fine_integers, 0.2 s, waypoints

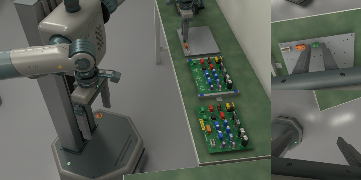R 386 -462 267, 0 0 -100, 0 -100 0, 128. L 447 373 53, 0 0 -100, -45 89 0, 30. Base. Camera 805 -1031 1039, -32 65 -69, 93 37 -7
38615,-46179,26691,-31400,-14,34,12800,44654,37333,5322,7224,-30574,0,3002,0,0,0

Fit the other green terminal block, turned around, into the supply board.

38602,-46178,26698,-31401,-14,18,12800,44647,37297,4247,7225,-30576,-6,3002,-5,0,-4
